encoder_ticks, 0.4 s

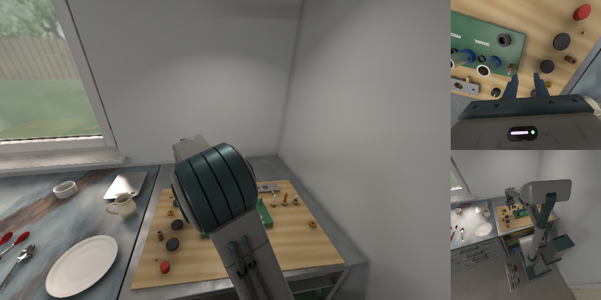R joints -50 24 -35 98 15 62 -12, 518 195 1036, 1 1 -100, -38 92 0, 33. Torso joints 500. Base. Camera 14 136 1539, 87 -13 -48, -14 -99 0
1477,2320,1647,3161,2223,2758,1910,33,500,0,0,2048

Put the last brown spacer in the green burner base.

1337,2377,1635,3157,2267,2726,2279,40,500,0,0,2048
